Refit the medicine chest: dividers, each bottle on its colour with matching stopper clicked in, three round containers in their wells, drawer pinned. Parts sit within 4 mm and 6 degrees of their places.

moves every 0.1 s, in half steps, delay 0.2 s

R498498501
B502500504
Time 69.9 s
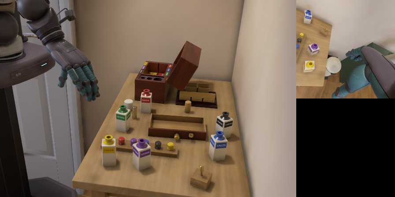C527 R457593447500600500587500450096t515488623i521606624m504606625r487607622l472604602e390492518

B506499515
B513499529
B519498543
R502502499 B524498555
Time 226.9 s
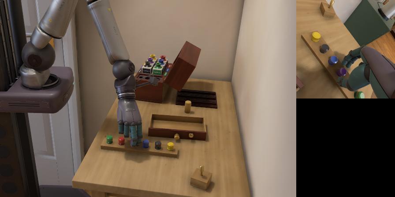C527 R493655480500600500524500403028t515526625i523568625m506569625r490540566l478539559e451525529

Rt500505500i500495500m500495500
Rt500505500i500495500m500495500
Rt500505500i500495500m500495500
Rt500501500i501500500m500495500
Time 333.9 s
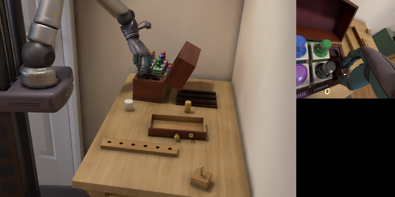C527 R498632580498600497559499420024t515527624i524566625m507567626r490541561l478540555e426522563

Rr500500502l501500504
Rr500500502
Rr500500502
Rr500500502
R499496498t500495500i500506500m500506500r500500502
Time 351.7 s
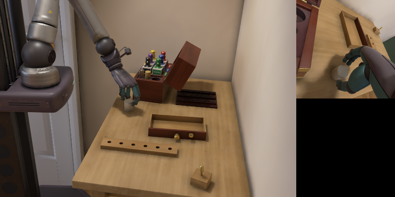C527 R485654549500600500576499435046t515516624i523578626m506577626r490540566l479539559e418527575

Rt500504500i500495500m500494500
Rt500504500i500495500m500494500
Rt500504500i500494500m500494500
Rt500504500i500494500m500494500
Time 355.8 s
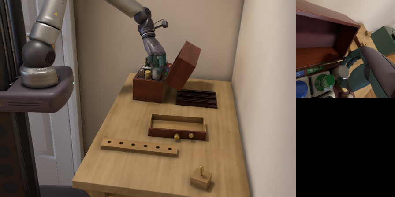C527 R514629576498600499552500415030t516522624i524567626m506566626r490543556l478542551e429528573

R496510498
R497510499
R497510499
R499510498
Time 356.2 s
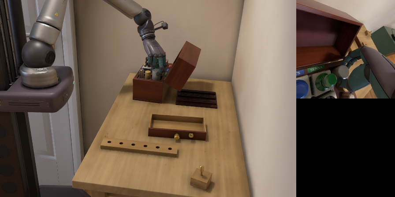C527 R514631576497600498552499415030t516522624i524567626m506566626r490543556l478542551e429529574

R498510497
R498510497
R499510498
R499510498
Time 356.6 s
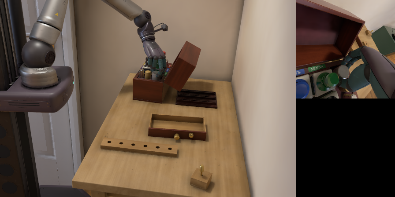C527 R514633576497600498552499415030t516522624i524567626m506566626r490543556l478542551e430530575

R499508498
R497506499
hold
R499498498t501518496i498492498m500492497
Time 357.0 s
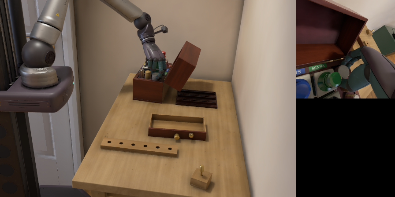C527 R514635576498600498552499415030t516522624i524567626m506566626r490543556l478542551e431530576

Rt501520495i498491497m500491496
hold
hold
hold
hold
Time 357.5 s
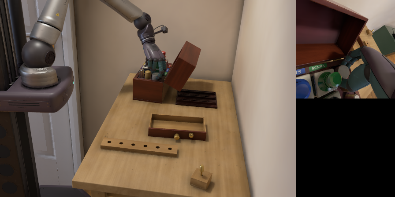C527 R514635576497600498552499415030t515522624i523567625m507566626r490543556l478542551e431531576

Rt501519496i499492498
Rt500509498i500496499m500496498
Rt500499500i500501500m500501500
Rt500498500i500502500m500502500
Rt500496500i499504500m500504500
Rt500495500i500506500m500508500r500499502l500499502
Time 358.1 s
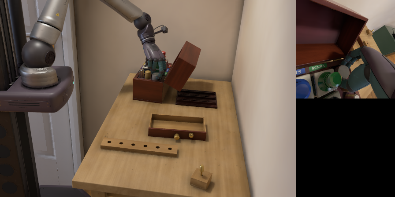C527 R514635576497600498552499415033t515520624i524569625m507568626r490543556l478542551e431530576

Rt500497500r500497504l501497503
Rt500501500m500504500r500497505l501498505
Rr500499506l500499503
R496492498m500499500r500500504l500500502
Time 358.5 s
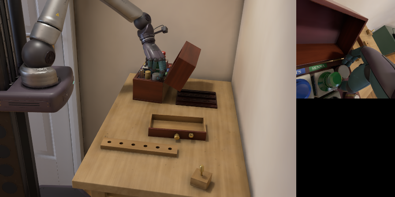C527 R514635576497600498552499415043t515517624i523575625m507576626r490540560l479539554e431530576

R496480498r500501503l500500502
R496470498r500500502
R499464498r500500502l500500502
R499472498l500500502
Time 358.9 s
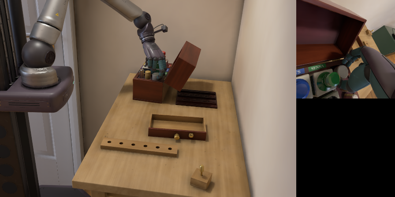C527 R514632576497600498552499415041t515519624i523575625m507575626r490541564l478539557e430529575

hold
hold
hold
R498494497t500499500i500501500m500501500
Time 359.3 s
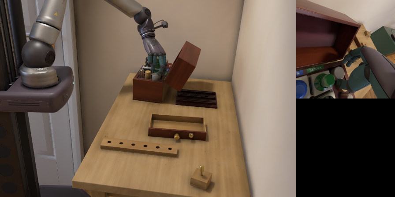C527 R514629576497600498552499415041t515519624i523575625m507575626r490540566l478539559e429528574

R499474491500496500500t500491500i500509500m500509500
R500450481502490499500
R502436458503478501500
R504434436503466501500
R507444422504458500500
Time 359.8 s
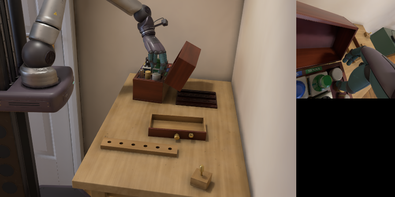C527 R514624574498600498556500417056t515511624i523583625m507583626r490540566l478539559e426524568

R509458416504456500500
R508472419504454500500
R507482422503454498500
R508490426503454498500
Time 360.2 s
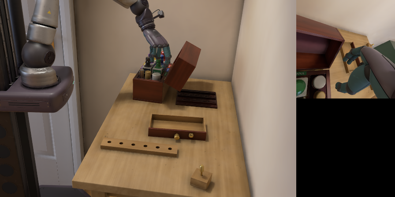C527 R516615561498600500574502433059t515510624i523584625m507584626r490540566l478539559e421517553

R508498431503454498500
R510504437503454498500
R509508440503454498500
R508512442503454498500
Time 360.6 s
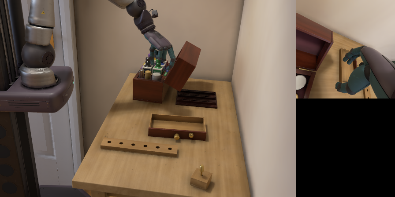C527 R517614549498600502590502456059t515510624i523584625m507584626r490540566l478539559e418514543

R508514442503454498500
R509516447503456498500
R509516451503458498500
R509516454503460498500
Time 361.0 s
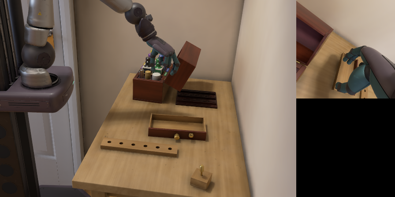C527 R519616539498600503598503483059t515510624i523584625m507584626r490540566l478539559e420513535

R509518454504460495500
R508520452504458495500
R509522451504456495500
R509522451504454495500
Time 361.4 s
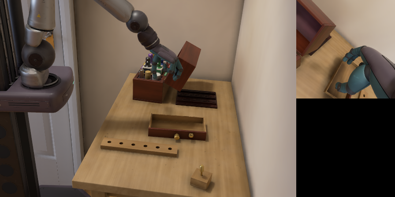C527 R521619532498600505600501507059t515510624i523584625m507584626r490540566l478539559e425514526

R512524452504454495500
R510526453504454495500
R510526453504454495500
R510528453504454495500
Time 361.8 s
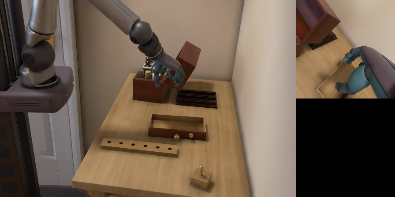C527 R523624524499600506594499533059t515510624i523584625m507584626r490540566l478539559e432517513

R509530454504454495500
R509532454503454493500
R509532454503454493500
R510530456503454493500
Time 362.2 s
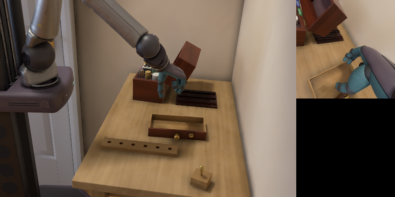C527 R525629516500600508581495558059t515510624i523584625m507584626r490540566l478539559e439523501

R510532456504454495500
R510534456504454495500
R510534456503454493500
R508536457501454494500
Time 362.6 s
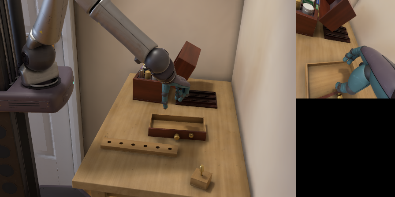C527 R527635508501599510562491578059t515510624i523584625m507584626r490540566l478539559e446532490

R508536457501454494500
R509540459501454494500
R511542458503454493500
R510544463503458493500
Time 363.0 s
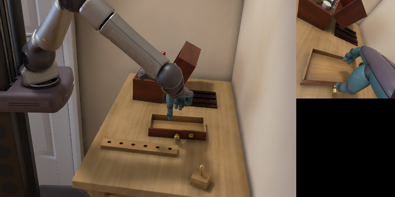C527 R529642500501599512534488593059t515510624i523584625m507584626r490540566l478539559e453542482

R508546471502466496500
R505540482501476497500e534548490
R502526492501486497500e522528498
hold
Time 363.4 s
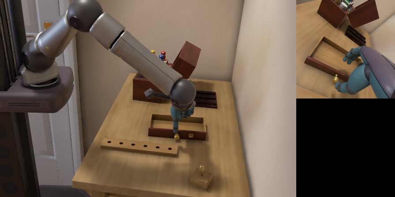C527 R531649495501599514514486598059t515510624i523584625m507584626r490540566l478539559e460554478

R497502499
hold
hold
hold
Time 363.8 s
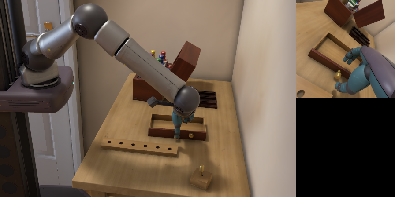C527 R531651494501599514510486598059t515510624i523584625m507584626r490540566l478539559e461555478

hold
hold
R499498503
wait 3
R499512503t500505500i500496500m500496500
R500528504t500507500i500495500m500495500
R499538506i500495500m500495500
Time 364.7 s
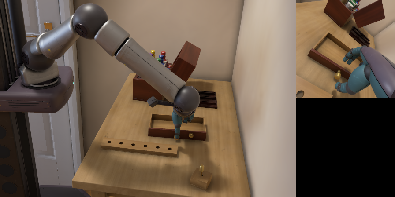C527 R531652494501599514510486598057t515511624i523583625m507583626r490540566l478539559e462555478

R499538506t500505500i500495500m500494500
R498524504t500504500i500495500m500494500
Ri500495500m500494500
R498502501t500504500i500495500m500494500
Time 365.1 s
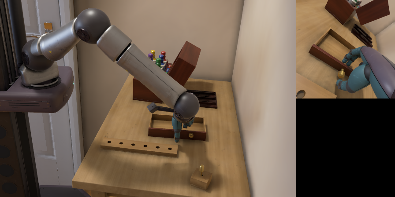C527 R532658495501599514510486598043t515518624i523576625m507575626r490540566l478539559e463559477

Rt500504500i500495500m500494500
Rt500504500i500495500m500494500
Rt500504500i500495500m500494500
Rt500505500i500495500m500499499
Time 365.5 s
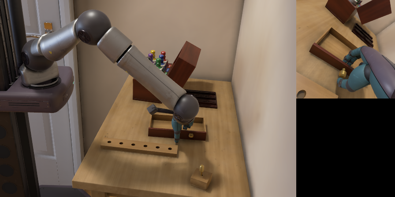C527 R532659495501599514510486598032t515522625i523570625m507569626r490540566l478539559e464559477

Rt499500500i500495500
Rt500501500i500499500m500498499
Rt500510498i500496499m499493499r500500499
Rt502521495i499492498m499489497r500500497l501500497
Rt502527491i498488496m499487495
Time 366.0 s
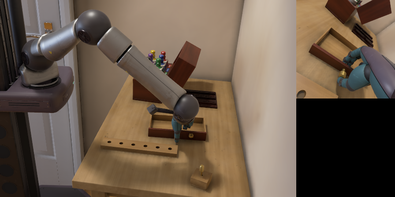C527 R532659495501599514510486598029t515522625i524566626m507567625r490540566l478539559e464559477

Rt502525492r500500497
R498496501t502526492i499487496m499486495r500500497l501501498
R498484501t502525492l501501498
R498470501r500500497l500501498
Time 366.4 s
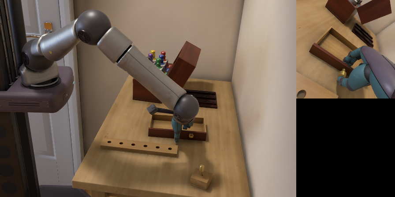C527 R532659495501599514510486599025t515525624i523566625m506566625r490540562l479539556e464559477

R498458501
R498458501r500500497l500500498
R498468501
Rm500486494r499501498l500501498
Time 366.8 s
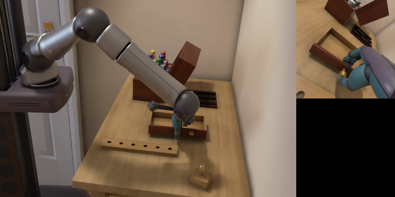C527 R532653495502599514510486599025t515525624i524565625m506565626r491540559l479540554e462556478

hold
hold
R498472501i498488496r500501499l500501499
R498444501
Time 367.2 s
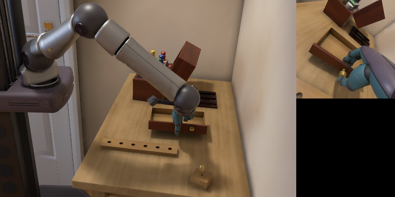C527 R532651495501599514510486599025t515525624i524565625m507565626r490541557l478541552e461555478

R497416507500502500500
R496400512r500502499
R495386522500506500500
R494378532498510501500
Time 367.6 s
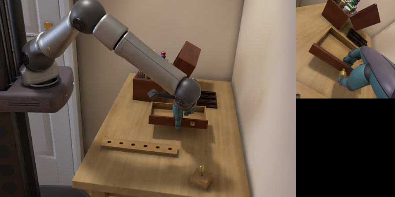C527 R532642495501599514510486598025t515525624i524565625m507565626r490542556l478542551e458548481

R490376544498514501500
R489380557498518501500
R487390572498522501500
R486400587498528501500
